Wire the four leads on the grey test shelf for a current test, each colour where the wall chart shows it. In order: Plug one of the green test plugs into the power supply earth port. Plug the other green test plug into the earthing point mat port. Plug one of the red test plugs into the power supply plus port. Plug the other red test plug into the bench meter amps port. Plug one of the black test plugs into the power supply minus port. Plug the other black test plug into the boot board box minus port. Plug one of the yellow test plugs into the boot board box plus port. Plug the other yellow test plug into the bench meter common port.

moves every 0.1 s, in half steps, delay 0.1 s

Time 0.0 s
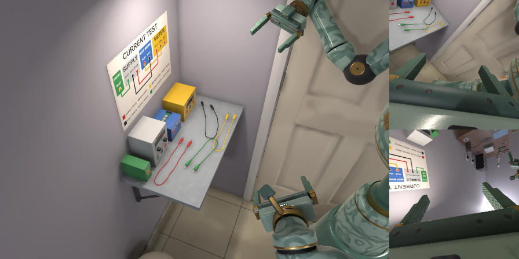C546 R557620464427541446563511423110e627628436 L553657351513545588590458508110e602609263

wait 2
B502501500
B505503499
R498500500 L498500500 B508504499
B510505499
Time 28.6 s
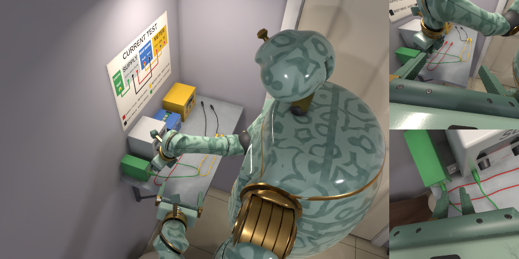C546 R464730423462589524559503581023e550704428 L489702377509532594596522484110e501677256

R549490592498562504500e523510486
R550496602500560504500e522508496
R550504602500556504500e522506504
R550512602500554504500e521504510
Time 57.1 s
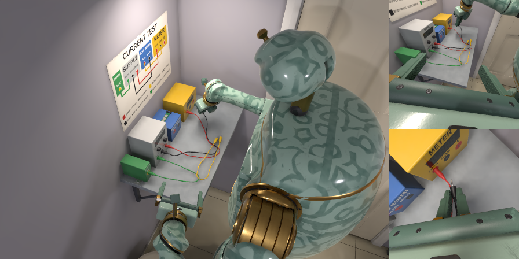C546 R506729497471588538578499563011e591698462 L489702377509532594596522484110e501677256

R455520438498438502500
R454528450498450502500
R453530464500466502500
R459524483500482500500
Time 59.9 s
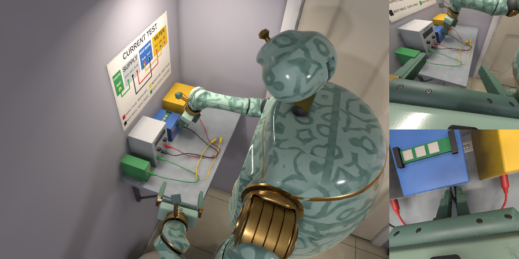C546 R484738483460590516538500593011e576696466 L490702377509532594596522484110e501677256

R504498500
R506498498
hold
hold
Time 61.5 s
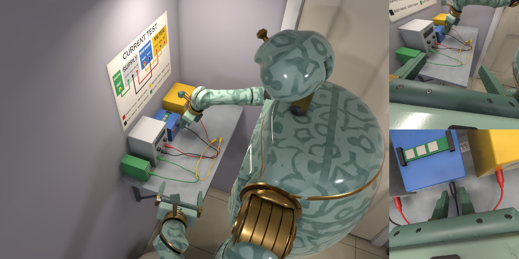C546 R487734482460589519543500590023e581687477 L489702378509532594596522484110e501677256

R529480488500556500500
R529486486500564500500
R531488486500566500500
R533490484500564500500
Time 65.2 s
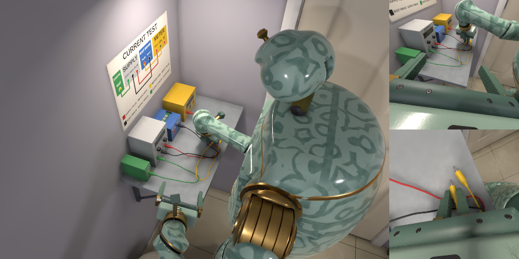C546 R521747468523592532582500442011e573709419 L489702377509532594596522484110e501677256

hold
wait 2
R498476502500496500500e496500502
R494454502502490500500e492500501
R484444503502470500500e494500500
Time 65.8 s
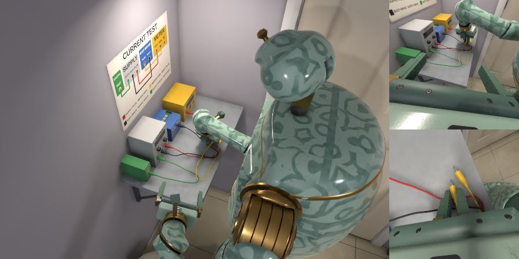C546 R521745468522592532582500443011e572709419 L489702377509532594596522484110e501677256

R478448502502450498500
R474456504504440496500
R472468504504438498500
R467476506504438500500e531498567
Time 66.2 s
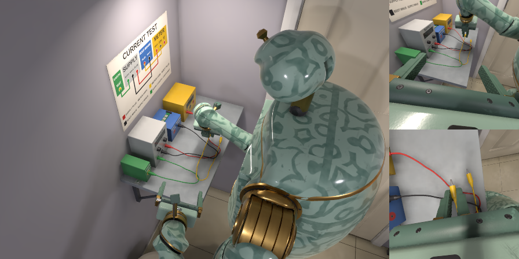C546 R516734468511591540596500473011e574709422 L489702377509532594596522484110e501677256

R463482505504438500500e532492579
R460488505504438500500e528486586
R456492505504438502500e525480594
R456498505502438502500e525472598
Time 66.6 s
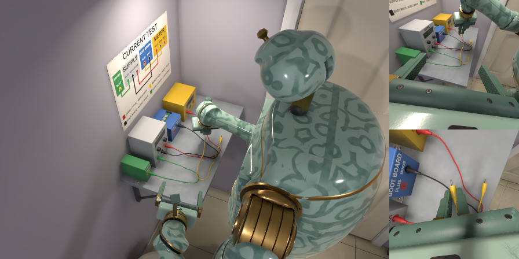C546 R507730469489589544597500525011e581707443 L489702377509532594596522484110e501677256

R456502505502438502500e523462598
R458506505502438504500
R460510505502438504500
R463514505502438504500
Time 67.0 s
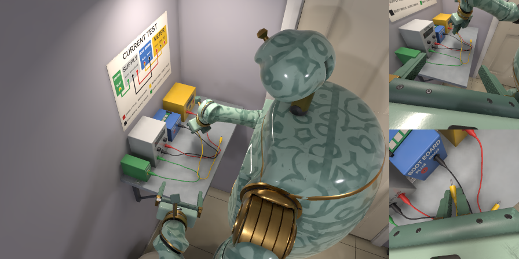C546 R499730469471588538579499562011e584701458 L489702377509532594596522484110e501677256

R465518505500440504500
R463526507500450504500
R459528509500464504500
R463522509500482504500
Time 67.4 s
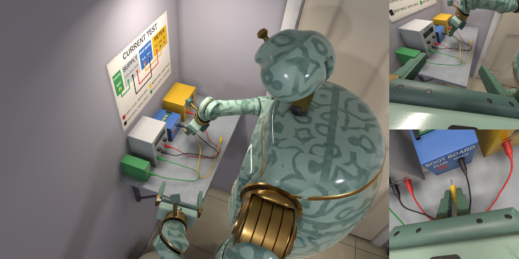C546 R490736470455586522543499590011e585692472 L489702377509532594596522484110e501677256

R471512512
R483506507
hold
hold
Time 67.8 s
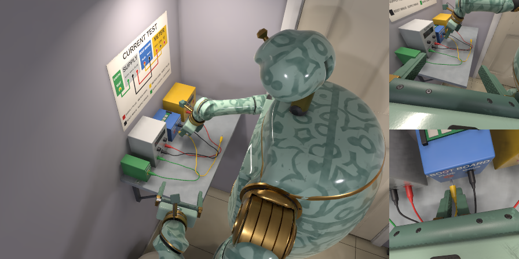C546 R485738472453586520538500592011e582692472 L489702377509532594596522484110e501677256

hold
hold
R496500498500498498500
R492500497498496498500
R490500499
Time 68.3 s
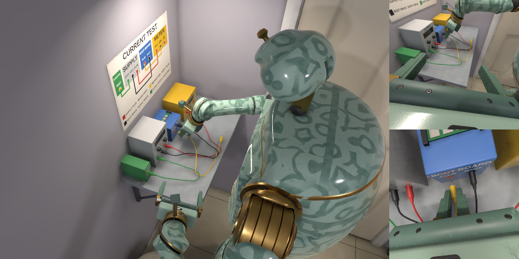C546 R484738471453586519537500593011e582692471 L489702377509532594596522484110e501677256

R490498503
R490498503
R488500505
hold
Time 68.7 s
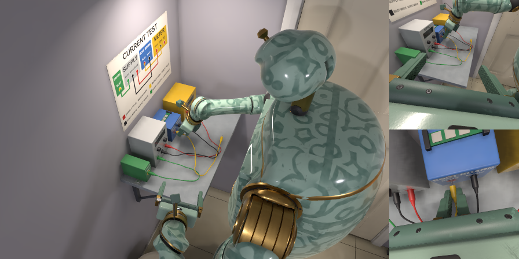C546 R482738472453587518537500593011e580692472 L489702377509532594596522484110e501677256

hold
hold
hold
R494498502
R490498503
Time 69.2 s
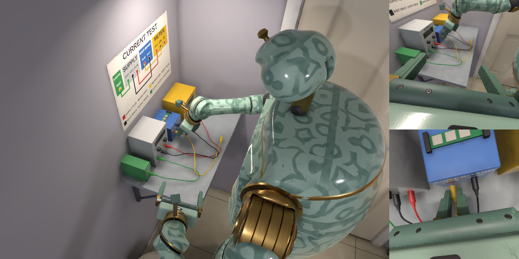C546 R481738472453587518537500593011e579692471 L489702377509532594596522484110e501677256

R481498507
R473498508
R475500508
R484498505
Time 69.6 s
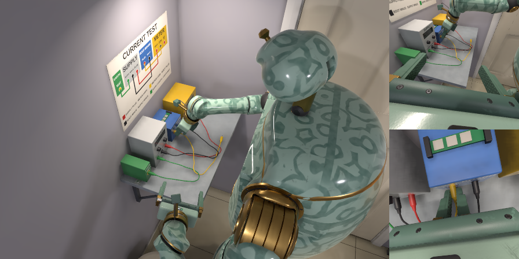C546 R480738473455587518537500593011e576692471 L490702377509532594596522484110e501677256

R494498502
R502498498
R504498496
hold
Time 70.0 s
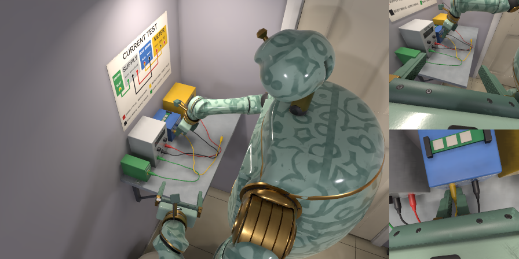C546 R480738473454587518537500593011e577692471 L489702378509532594596522484110e501677256

hold
R502498496500500500512
hold
hold
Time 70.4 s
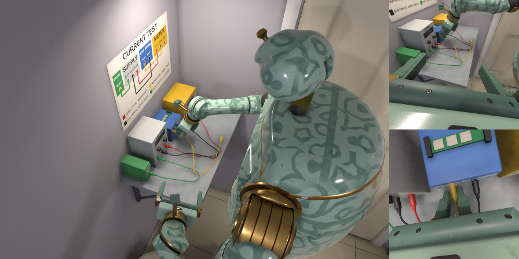C546 R480738473453587519537500593024e577692471 L489702378509532594596522484110e501677256

hold
R508490499500502500500
R520472496500506500500
R533462492500520500500
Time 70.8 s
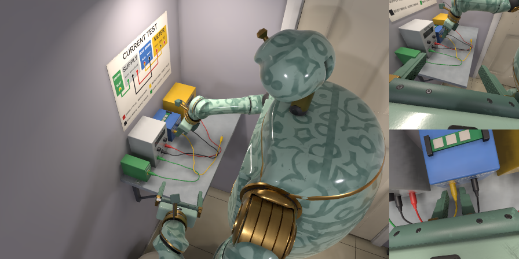C546 R481737472454587519538500592023e578692471 L489702378509532594596522484110e501677256

R543466491500544498500
R551476492498560498500
R555482492498564498500
R561488495498564496500
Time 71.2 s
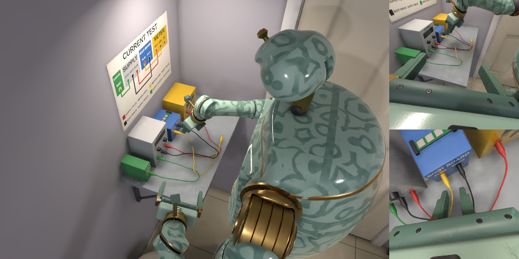C546 R491730471463587532566501575023e581696467 L489702377509532594596522484110e501677256

R568490497498564496500
R574494498498564498500e508538418
R579500496498566498500e509534410
R580506498498566498500e507528404
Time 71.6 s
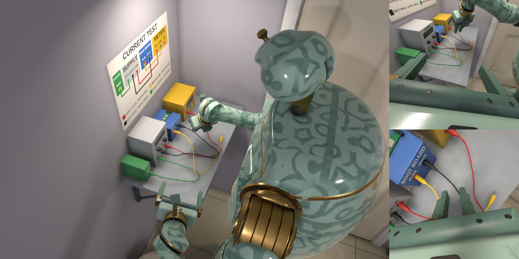C546 R506728470482589543593501536023e583704451 L489702377509532594596522484110e501677256

R580512498498564498500e507520406
R574522498498560498500e510512423
R566528499500552498500e512506443
R552530500500538498500e517502465
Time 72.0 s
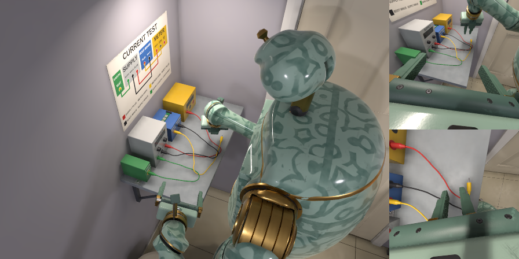C546 R522732470503590544600501492023e586708433 L489702377509532594596522484110e501677256

R538526499500520498500e521498486
R522518498500508498500e518496497
R508508499500504500500
hold
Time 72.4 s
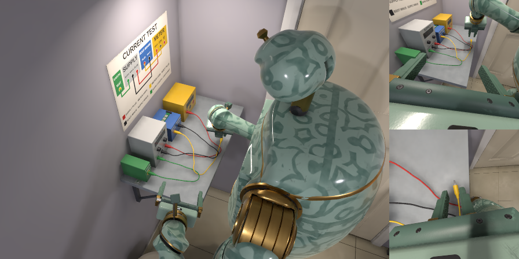C546 R529737470510590543597500477023e591708429 L489702377509532594596522484110e501677256

R500500500
hold
R502506500
R502518502500498500500
R504528502
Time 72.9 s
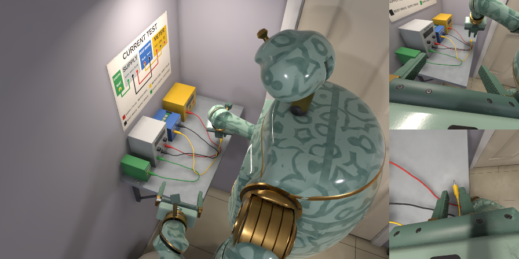C546 R529737470510590543597500477023e591708429 L489702377509532594596522484110e501677256

R504532500500498500500
R502530500500498500500
R500526500
R500518500
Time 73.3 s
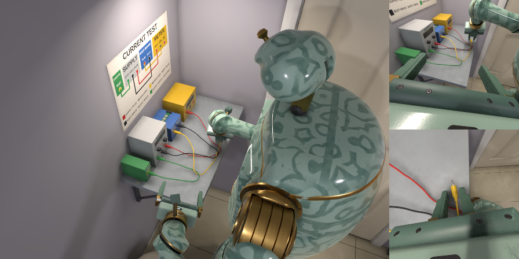C546 R530744470510590543598500479023e594707433 L489702377509532594596522484110e501677256

R502510500
R502504500500500500477e505498510
R500502500
hold
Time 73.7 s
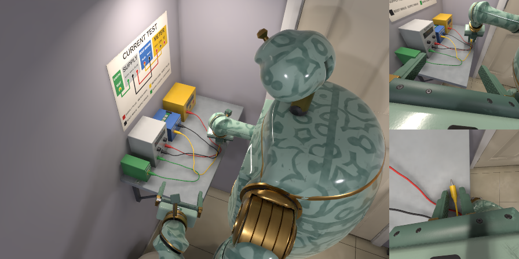C546 R530747470509590543598500479011e595707435 L489702377509532594596522484110e501677256

hold
R506486498
R516464499
R519446515500494500500
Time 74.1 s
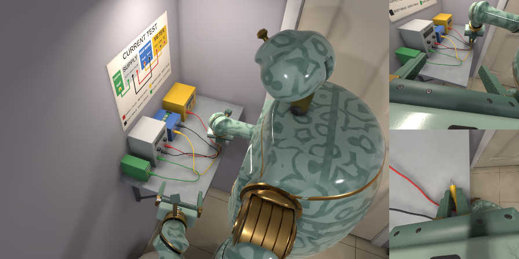C546 R530746470509590543598500479011e595707434 L489702377509532594596522484110e501677256

R513436541500484500500e507496519
R498446558500468500500e514486557
R481464561500450500500e529470592
R470478558500440500500e537452613
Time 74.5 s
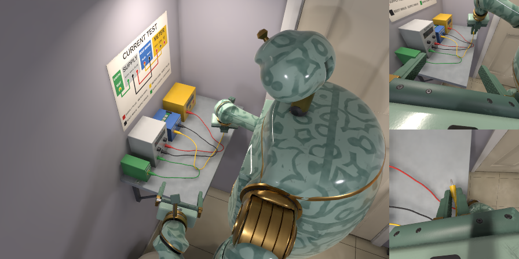C546 R532734478503590544600500492011e598705438 L489702377509532594596522484110e501677256

R464486555500438500500e535440617
R458490557500436502500e528434606
R451494560500436502500e517434594
R449498560500436502500
